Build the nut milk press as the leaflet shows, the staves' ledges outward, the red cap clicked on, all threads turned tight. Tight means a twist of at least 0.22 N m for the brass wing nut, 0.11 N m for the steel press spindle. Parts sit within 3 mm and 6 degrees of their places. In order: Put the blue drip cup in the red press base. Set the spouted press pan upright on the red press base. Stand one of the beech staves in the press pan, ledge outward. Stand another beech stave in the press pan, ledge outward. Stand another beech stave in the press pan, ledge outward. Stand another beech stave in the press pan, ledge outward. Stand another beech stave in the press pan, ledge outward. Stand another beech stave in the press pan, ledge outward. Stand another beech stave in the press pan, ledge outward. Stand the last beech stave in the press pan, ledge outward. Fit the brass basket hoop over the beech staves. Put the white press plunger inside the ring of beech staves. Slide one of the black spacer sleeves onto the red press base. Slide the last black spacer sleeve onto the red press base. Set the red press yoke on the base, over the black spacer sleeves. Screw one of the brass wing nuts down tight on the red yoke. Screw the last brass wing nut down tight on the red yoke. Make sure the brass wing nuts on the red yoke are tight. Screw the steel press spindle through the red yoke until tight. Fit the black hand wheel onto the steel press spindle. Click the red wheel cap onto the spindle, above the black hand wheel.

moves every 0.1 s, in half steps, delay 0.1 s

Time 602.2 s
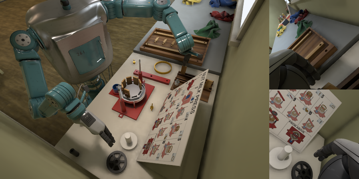C551 R460638305500600500580500440096t515488623i521605625m504606625e386634336 L569648419500600500453500411019t515470624i521436625m504437625e532587464

hold
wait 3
L500506500
L502512499
L502522499
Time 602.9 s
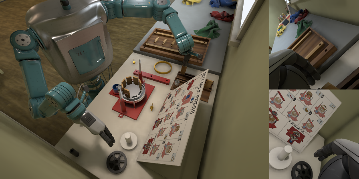C551 R460638305500600500580500440096t515488623i521605625m504606625e386634336 L569649419500600500454500411019t515470624i521436625m504437625e532587464

L500528497
L499532498500498500500
L500528500
L501520502
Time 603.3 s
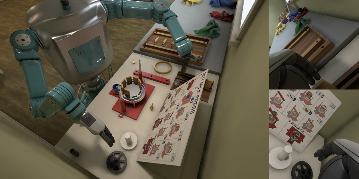C551 R460638305500600500580500440096t515488623i521605625m504606625e386634336 L569655419500600500454500411019t515470624i521436625m504437625e532590462

L500512500
L500504500
hold
Lt500497500i500502500m500502500
Lt500495500i500504500m500505500
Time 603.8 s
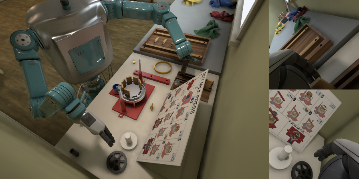C551 R460638305500600500580500440096t515488623i521605625m504606625e386634336 L569657419500600500454500411019t515470624i521436625m504437625e532592462

hold
Lt500496500i500504500m500505500
Lt500496500i500504500m500505500
Lt500496500i500504500m500505500
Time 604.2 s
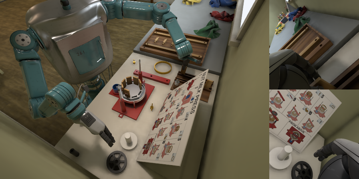C551 R460638305500600500580500440096t515488623i521605625m504606625e386634336 L569657419500600500454500411008t515465624i521441625m504442625e532592462

Lt500496500i500504500m500502500
Lt500501500i500505500m500499500
Lt500495498i500502499m500502499
Lt501490497i499504498m500504498
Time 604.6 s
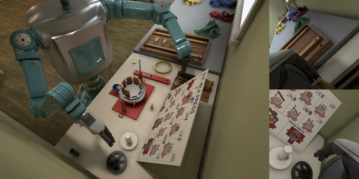C551 R460638305500600500580500440096t515488623i521605625m504606625e386634336 L569657419500600500454500411006t515465625i521444626m504443626e532592462

Lt501485495i499506497m500506498
Li499507497
Li500508497
hold
hold
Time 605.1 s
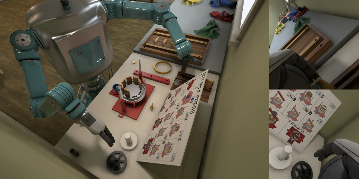C551 R460638305500600500580500440096t515488623i521605625m504606625e386634336 L569657419500600500454500411003t515462624i521444625m504444626e532592462

L499490498500502500500
L495478496500504500500
L485458489502514499500
L472440481502524499500e504464512
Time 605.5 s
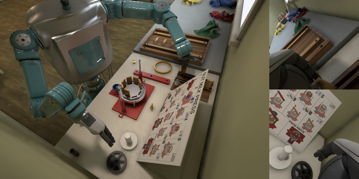C551 R460638305500600500580500440096t515488623i521605625m504606625e386634336 L569655419500600500453500412003t515463624i522444625m504444626e532591463

L453422469502538496500e501434512
L440412462502550496500e496416505
L431406456502558496500e490410507
L427408454502562496500e486416505
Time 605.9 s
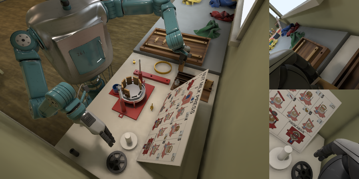C551 R460637305500600500580500440096t515488623i521605625m504606625e386634336 L560639413503600501431502427003t515462624i522444625m504444626e532578465

L425416453501566494500e482428503
L421424451501568494500e484440504
L418444448501570494500
L415460443498574494500
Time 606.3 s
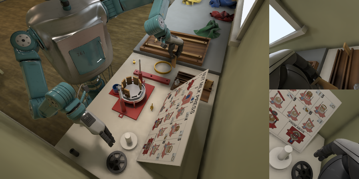C551 R460638305500600500580500440096t515488623i521605625m504606625e386634336 L544621403508600499406507468003t515462624i522444625m504444626e529563466

L412482443498578494500
L408494441495580494500
L405500440494582495500
L406502442493582497500
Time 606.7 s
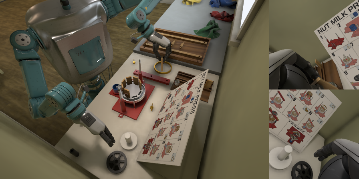C551 R460638305500600500580500440096t515488623i521605625m504606625e386634336 L525616390511599493404512524003t515462624i522444625m504444626e528560465

L412512443493578497500
L417526444493574497500
L425548451493568500500e507530485
L434568456494560502500i499508497m501506497
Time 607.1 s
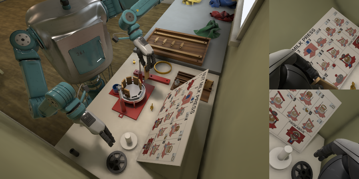C551 R460638305500600500580500440096t515488623i521605625m504606625e386633336 L506618378507598483433517572003t515462624i522444625m504444626e529563463

L446580463494550502500
L458578469496540501500
L473560480496526501500
L483540487497516502500
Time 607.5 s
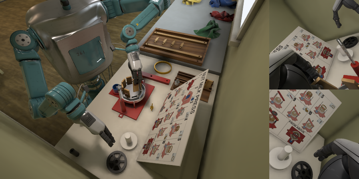C551 R460638305500600500580500440096t515488623i521605625m504606625e386634336 L493633370500598479465520591003t515462624i521444625m504445626e530573458

L494520495498508501500
hold
hold
hold
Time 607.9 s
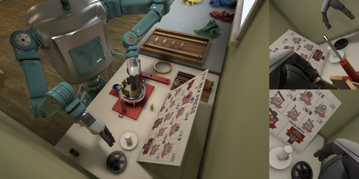C551 R460638305500600500580500440096t515488623i521605625m504606625e386634336 L491638368498597478472521594003t515462624i521444625m504445626e530577457

hold
L500500500
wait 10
L500500500500502497500
L502502499499506496500
L503504500499506496500
L501506502
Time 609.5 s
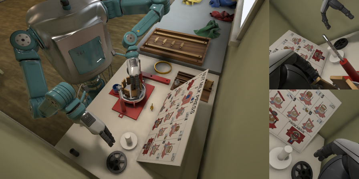C551 R460638305500600500580500440096t515488623i521605625m504606625e386634336 L491638368499597477474522594003t515462624i521444625m504445626e530577457

L501508502500502500500
L501506502
L503504500502500499500
L502504499506500501500
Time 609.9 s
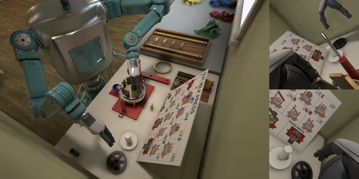C551 R460638305500600500580500440096t515488623i521605625m504606625e386634336 L492640368499597477476522594003t515462624i521444625m504445626e531578458

L503504493511500502500e493478483
L502504489514500502500
L501506487514500499500
L499506488516498498500
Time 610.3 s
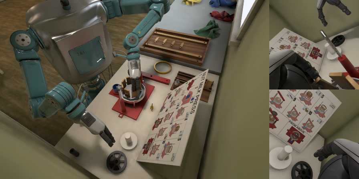C551 R460638305500600500580500440096t515488623i521605625m504606625e386634336 L492640367498599484476515596003t515462624i521444625m504445626e529574454

L497506490515498497500
L497508490513500498500
L497510492510500497500
L498510494508498497500
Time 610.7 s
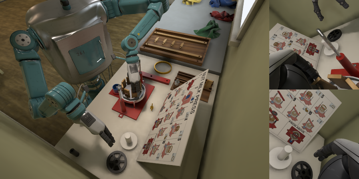C551 R460638305500600500580500440096t515488623i521605625m504606625e386634336 L492642365500600495475505597003t515462624i521444625m504445626e527571448

L498510497
L500510500504498499500
L500508500
L500506500
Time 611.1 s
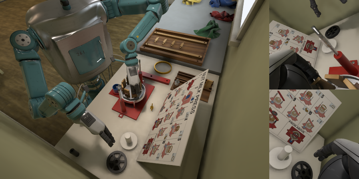C551 R460638305500600500580500440096t515488623i521605625m504606625e386634336 L491644365501600499474501597003t515463624i521444625m504445626e525571445

Lt502488496
hold
L500502500
hold
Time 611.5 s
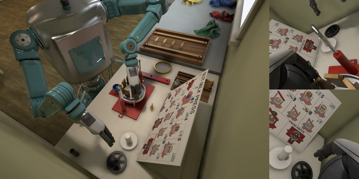C551 R460638305500600500580500440096t515488623i521605625m504606625e386634336 L491645365502600499474501597003t516463624i521444625m504445625e525572445

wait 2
Lt501492497i499505498m500504498
Lt500498500i500501500m500501500
Lt500501500i500499500m500499500
Lt500501500i500498500m500498500
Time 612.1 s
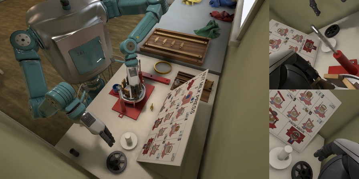C551 R460638305500600500580500440096t515488623i521605625m504606625e386634336 L491645365502600499474501597005t516464625i521444625m504444626e525572444

Lt500502500i500498500m500498500
L500500500t500502500i500497500m500497500
Lt500506500i500494500m500493500
Lt500505500i500495500
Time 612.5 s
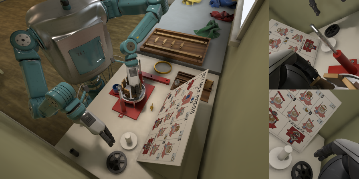C551 R460638305500600500580500440096t515488623i521605625m504606625e386634336 L491645365502600500474501597010t515466625i521441625m504441626e525572444

hold
Lm500499500
hold
hold
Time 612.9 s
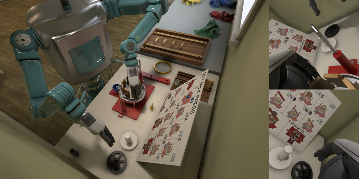C551 R460638305500600500580500440096t515488623i521605625m504606625e386634336 L491645365502600500474501597019t515470625i521437625m504436626e525572445

hold
hold
L500498500
L500490500
L500476500
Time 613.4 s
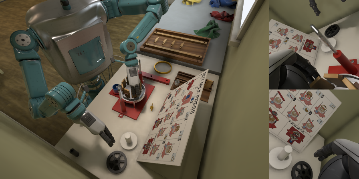C551 R460638305500600500580500440096t515488623i521605625m504606625e386634336 L491645365501600500474501596019t515470625i521437625m504436626e525572445

L500456500e496468508
L500438500e493458510
Re500498500 L500424500e492452516
L500416500e488448518
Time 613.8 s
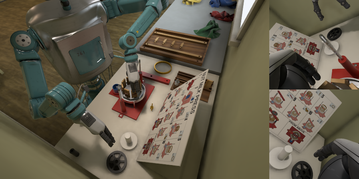C551 R460638305500600500580500440096t515488623i521605625m504606625e386634336 L491636365502600500474501597019t515470625i521437625m504436626e524566446

L500416500
L500416500
L500420500
L500428500
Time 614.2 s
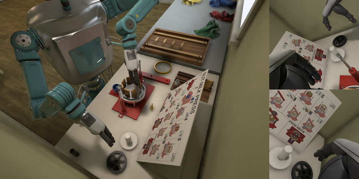C551 R460638305500600500580500440096t515488623i521605625m504606625e386634336 L491618365502600499474501597019t515470625i521437625m504436626e522556450

L500448500
L500468500
L500486500
hold
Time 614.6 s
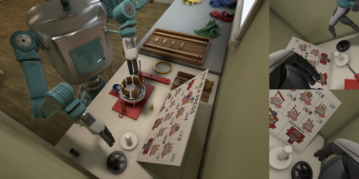C551 R460638305500600500580500440096t515488623i521605625m504606625e386634336 L491607365501600500474501596019t515470625i521437625m504436626e521552452

hold
L500500500
R500506500 L500506500e508520494
R502524499e499520498 L502522499e526570484
R502542499e498540494 L503542498e537612476
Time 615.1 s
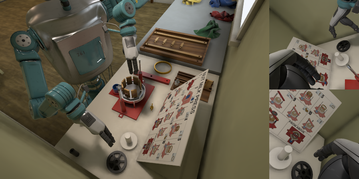C551 R460638305500600500580500440096t515488623i521605625m504606625e386636336 L491607365502600499474501597019t515470625i521437625m504436626e523558451

R502554499e500552493 L505554496e536628472
R502552499e500552493 L502552499e528624470
R500544500502500499500e500548490 L498544501e521612470
R498534501e503544488 L498534501e515598469
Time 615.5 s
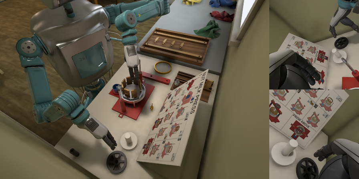C551 R460648305500600500580500440096t515488623i521605625m504606625e386644335 L492617364501600500474501596019t515470625i521437625m504436626e529578447

Re507532485 L498520501e508582470
R498502501 L497504502e502552479
Le499520491
hold
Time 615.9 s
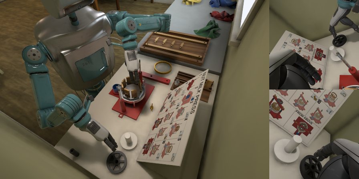C551 R460653305501600501580500440096t515488623i521605625m504606625e387651332 L492621364501600499474501597019t515470625i521437625m504436626e531595441

hold
L502504499
hold
hold
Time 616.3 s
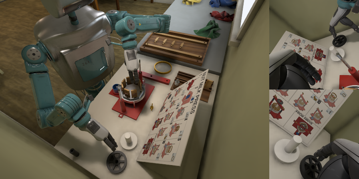C551 R460653305500600501580500440096t515488623i521605625m504606625e386650332 L491621365502600500474501597019t515470625i521437625m504436626e531596441

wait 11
L512500503500502497500
L526498506502504496500
L550494511501510494500
L572490515501516492500
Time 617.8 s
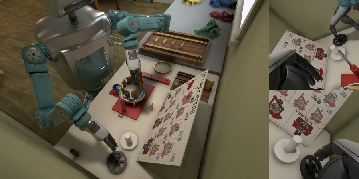C551 R460653305500600501580500440096t515488623i521605625m504606625e386650332 L494621365503600500475501597019t515470625i521437625m504436626e531596443

L593488519502520489500
L608488523503522488500
L616488525502522486500
L616490525501522484500
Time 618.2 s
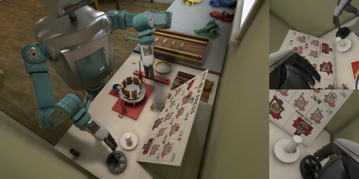C551 R460653305501600501580500440096t515488623i521605625m504606625e386650332 L513618369510599501489501599019t515470625i521437625m504436626e535597454

L616492525501524484500
L618496526499524486500
L618498526499524486500e503502532
L616500527498524484500e503500528
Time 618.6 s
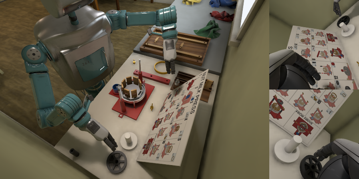C551 R460653305501600501580500440096t515488623i521605625m504606625e386650332 L538617374520598498506501600019t515470625i521437625m504436626e537599464

L616500527498524484500
L618502526498524484500
L612510525497524485500
L605520523497522485500
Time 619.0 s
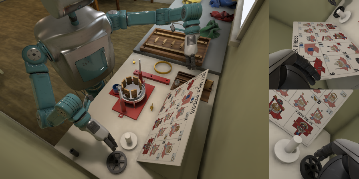C551 R460653305501600501580500440096t515488623i521605625m504606625e387651332 L564617380529595493523500597019t515470625i521437625m504436626e537599467

L594540521498518487500
L582560518497516490500
L571584516497514490500
L559596514499512491500
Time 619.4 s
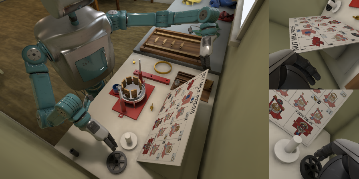C551 R460653305501600501580500440096t515488623i521605625m504606625e387651332 L584625384536592486537500593019t515470625i521437625m504436626e537602464

L548592512498510494500
L537576508498508494500
L526554506499506496500
L518534504
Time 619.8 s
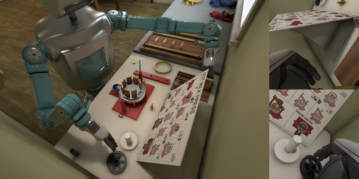C551 R460653305500600501580500440096t515488623i521605625m504606625e387651332 L595643387538590481544500590019t515470625i521437625m504436626e536609460

L508516501499502498500
hold
hold
hold
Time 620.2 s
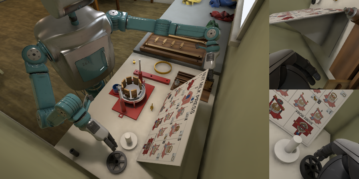C551 R460653305500600501580500440096t515488623i521605625m504606625e387651332 L597648387539590480546500589019t515470625i521437625m504436626e535610457

hold
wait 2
L500504500
L500510500
L500520500
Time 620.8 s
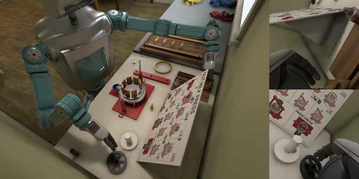C551 R460653305500600501580500440096t515488623i521605625m504606625e387651332 L597648387539590480546500589019t515470625i521437625m504436626e535610457

L500528500500502500500
L500530500
L500526500
L500518500
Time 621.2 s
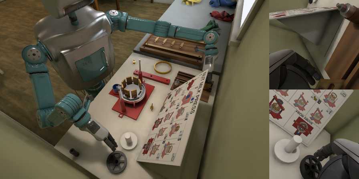C551 R460653305500600501580500440096t515488623i521605625m504606625e387651332 L597654387539590480547500588019t515470625i521437625m504436626e535612457

L502510499
hold
hold
L500500500
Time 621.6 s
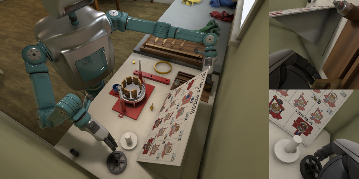C551 R460653305500600501580500440096t515488623i521605625m504606625e387651332 L598656387539590479547500588019t515470625i521437625m504436626e535613456

Lt500494500i500505500m500506500
hold
Lt500494500i500505500m500506500
Lt500495500i500505500m500506500
Lt500495500i500505500m500506500
